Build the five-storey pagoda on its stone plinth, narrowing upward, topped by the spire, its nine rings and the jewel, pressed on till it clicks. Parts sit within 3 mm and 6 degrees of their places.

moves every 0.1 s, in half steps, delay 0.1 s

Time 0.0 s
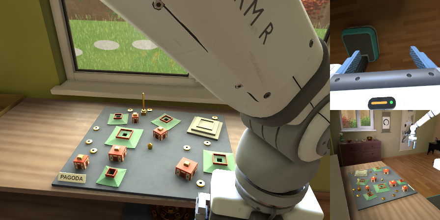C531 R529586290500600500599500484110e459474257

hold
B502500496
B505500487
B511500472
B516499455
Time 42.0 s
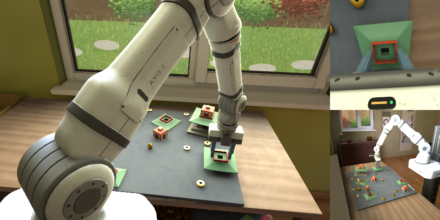C531 R554639400500600500599500484051e517503362

R493410559500510500500
R494418575500510500500
R495428588500510500500
R493436594500510500500
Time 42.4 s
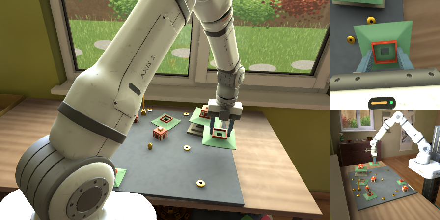C531 R552622415500600500597500477051e510498362

R491444601500510500500
R491452604500510500500
R492462606501510501500
R492472606501510501500
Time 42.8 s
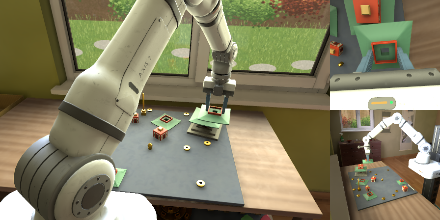C531 R550611437500600499595500470051e507503370

R493492597503510500500
R494512580501508499500
R497524548500506500500
R499524520
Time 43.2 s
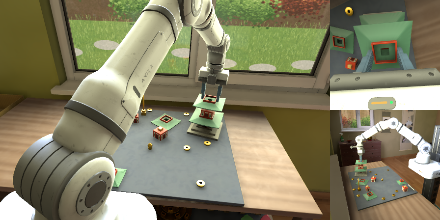C531 R549612453500600499593500464051e507512378

R500514503
hold
hold
hold
hold
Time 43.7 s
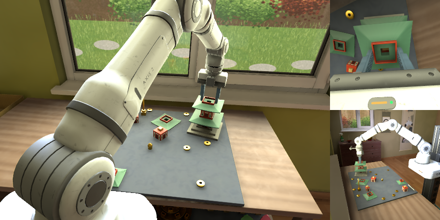C531 R549614454499600500593500464051e507515380

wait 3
R500502497
R500506497
R501508499
R500508500
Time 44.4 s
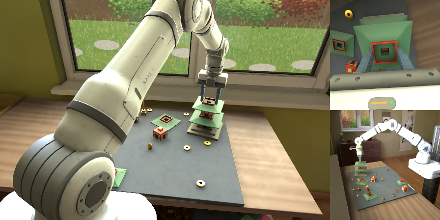C531 R549616453499600499593500464051e507515381

R500508500
R500510500
R500512500
R500510500
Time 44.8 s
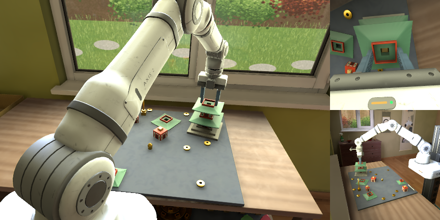C531 R549618453499600499593500464051e508517381

R500506500
hold
hold
hold
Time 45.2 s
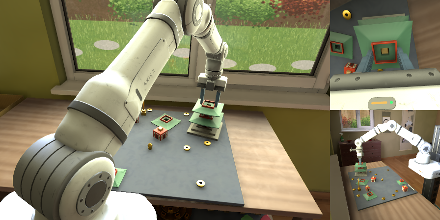C531 R549619454499600500593500464051e508517381

R499500499500500500511
hold
hold
hold
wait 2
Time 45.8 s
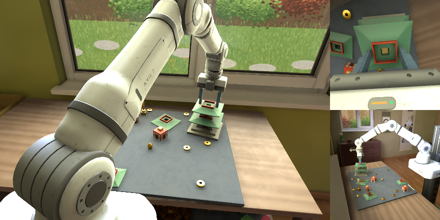C531 R549619453499600500593500464062e508517381

R500490500
R500476500
R486464496501504499500
R460462488500510500500
R432472480500514500496
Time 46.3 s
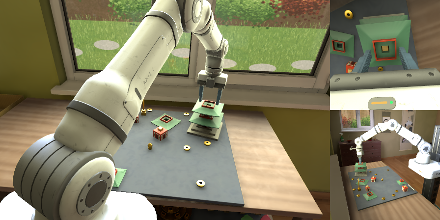C531 R547614453500600500592500462062e505512379

R411492472500514500500
R400512468500516500500
R398526470500516500500
R401534470500518500500
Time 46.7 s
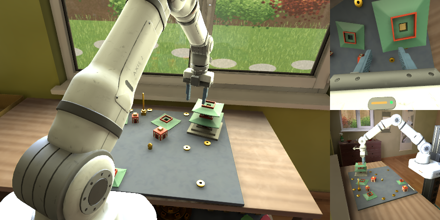C531 R528613447500600500587500452058e495502376

R404540470499518501500
R407548473499516501500
R411554475500516500500
R424558477500516500500
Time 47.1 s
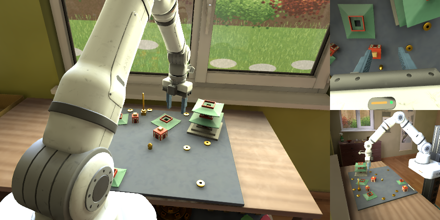C531 R508622441500600500581500441058e486499376

R440558481500514500500
R463552488500510503500
R482540495
R496524498500502500500
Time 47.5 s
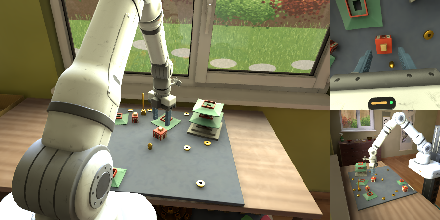C531 R497634438500600500575500434058e483503380

hold
hold
hold
hold
R500512500
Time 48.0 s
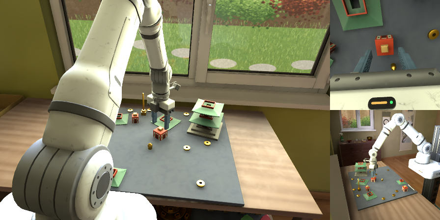C531 R497636438500600500575500434058e483503381

R500528500
R500544500
R500548500
R499540499
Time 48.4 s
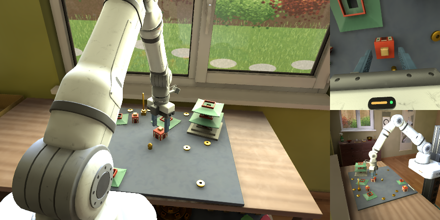C531 R497643438500600500575500434058e484508385

R500526500
R500510500
hold
hold
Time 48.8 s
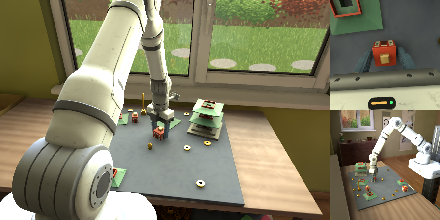C531 R497647438500600500575500434058e485511387

R500500500500500500481
hold
hold
hold
hold
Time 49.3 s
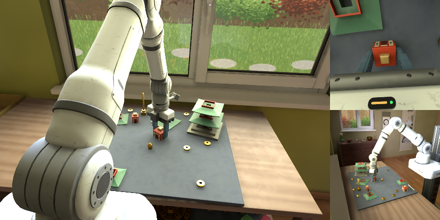C531 R497647438500600500575500434044e485511387

hold
R500500500500500500494
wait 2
R500482500
R503460500500496500500
R517432504500486500500
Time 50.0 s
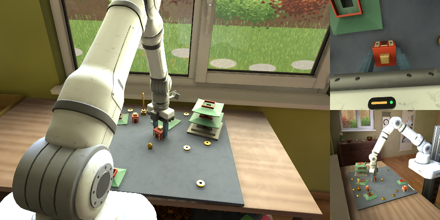C531 R497644438500600500576500435043e484508385

R535412509500476500500
R554406516500472500500
R570412521500472500500
R581422525500472500500
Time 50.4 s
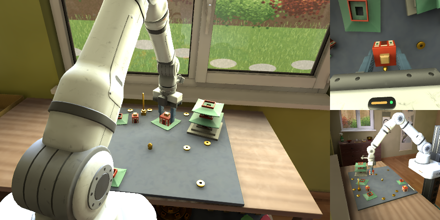C531 R508625441500600500587500450043e487500377

R589430525500472500500
R593438527500480500500
R597446529500490500500
R602456530
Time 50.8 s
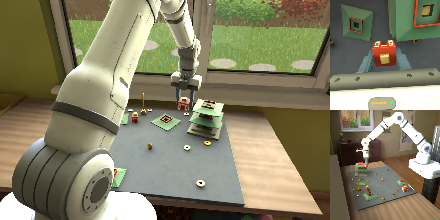C531 R527612447500600500593500463043e495502375

R604466531
R595486529
R578508525
R547522514
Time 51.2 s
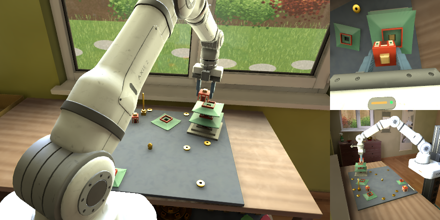C531 R545608452499600500593500463043e503508377

R521522506
R503514500
hold
hold
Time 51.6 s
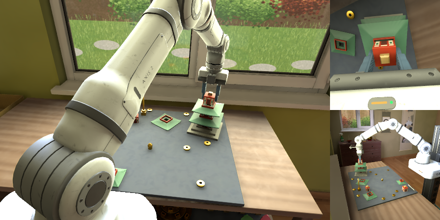C531 R549612453500600500593500463043e507514380

hold
R500502500
R500506500
R500508500
R501508499
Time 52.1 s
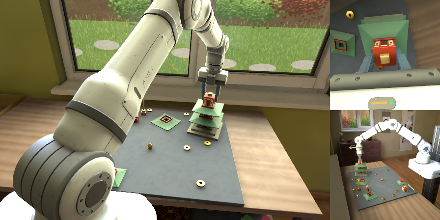C531 R549613454500600500593500463043e507514380

R501508499
R500508500
R500508500
R499508499
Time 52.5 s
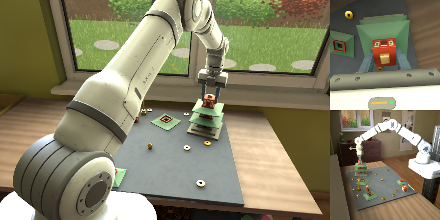C531 R549615454500600500593500463043e507515380

hold
hold
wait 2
R501500501500498500511
hold
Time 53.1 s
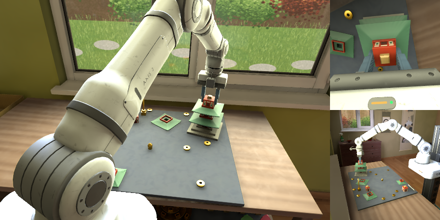C531 R549616453500600500593500463043e507515380

R500500500
hold
R499496499
R500482500
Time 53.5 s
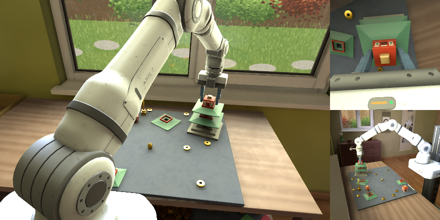C531 R549616453500600500593500464054e507515381

R500466500
R496442501500502500500
R484432503500506500503
R454444511500508500500
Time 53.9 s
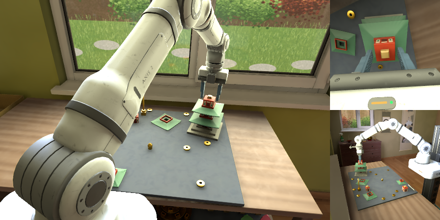C531 R549607454500600500593500463054e505511378

R424472519500510500500
R402504525499512499500
R398526526500514500500
R402544528500516500500
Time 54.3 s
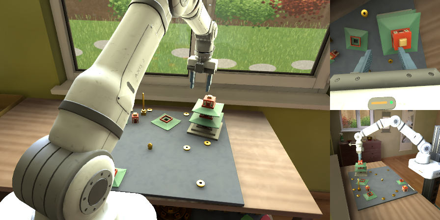C531 R532603458501600500590499456057e496507380

R409556524500516500500
R415570522499514501500
R424580519501512501500
R438590517501514501500
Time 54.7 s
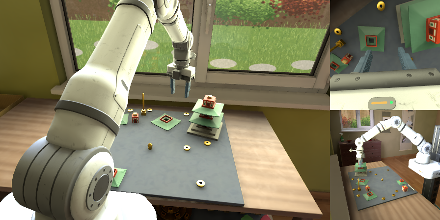C531 R515614462501600499585499447057e490510384

R452594513500514500500
R468590509500512500500
R481578506501510501500
R491556502501508501500
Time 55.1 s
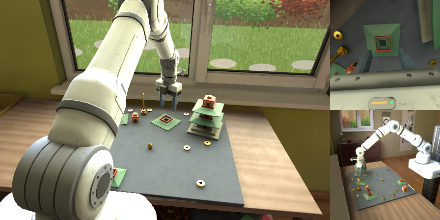C531 R504635465500600499579499439057e486521393

R497534500
R500516497
hold
hold
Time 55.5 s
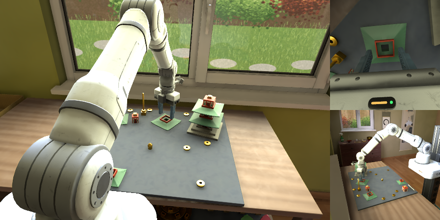C531 R504642465500600500577500437057e486524394

R500498500
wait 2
R500510500
R500522500
R500526500
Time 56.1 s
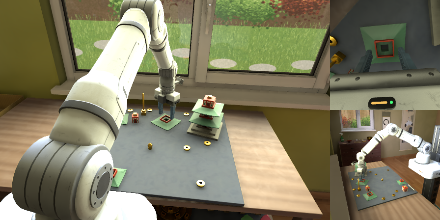C531 R504643465500600500577500437057e487525395

R500520500
hold
R500502500
R500500500500500500481
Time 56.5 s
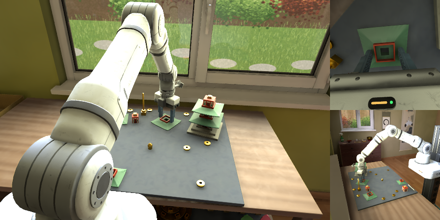C531 R504646465500600500577500437057e487527396

hold
hold
hold
hold
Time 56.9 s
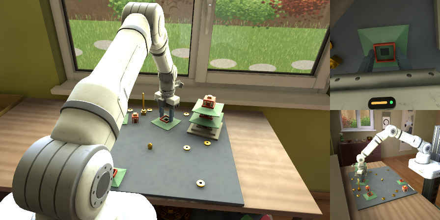C531 R504647465500600500577500437044e487527396

hold
R500500500500500500493
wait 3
R500484500
R501466499500498500500
R506436498500494500500
R512412495500492500500
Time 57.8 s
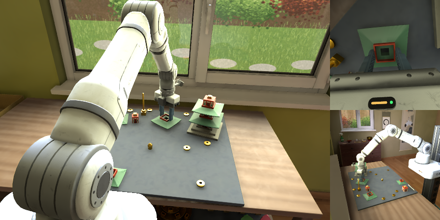C531 R504643465500600500578500437044e487525395

R522400494500488500500
R532400491500488500500
R546404489500488500500
R556408485500488500500
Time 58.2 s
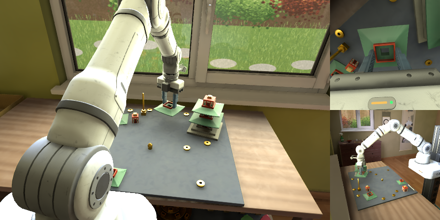C531 R509622464500600500583500444044e488512386

R565416483500488500500
R573424480499488499500
R581434480499488499500
R586442477500486500500
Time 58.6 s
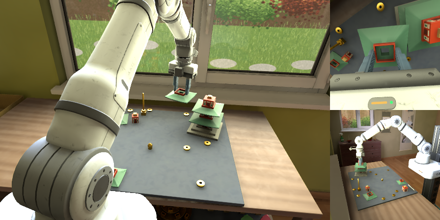C531 R521606461500600500587500451044e492507381

R592456475500486500500
R592470475500488500500
R582496478500490500500
R565516483500492500500
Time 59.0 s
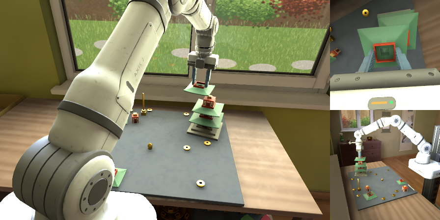C531 R542597455500600500592500460044e503507377

R537526491
R513524497499496499500
R501512499
hold
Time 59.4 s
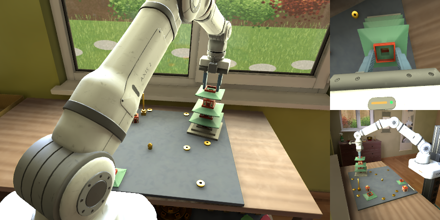C531 R549601454500600499593500463044e506510378

hold
R500502500
R500506500
R500510500
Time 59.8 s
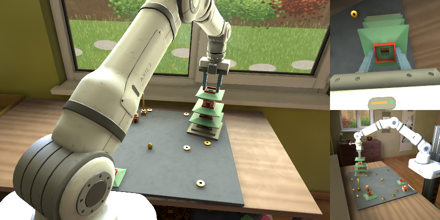C531 R549602454500600499593500464044e506510378

R499510499
R499510499
R500508500
R500510500
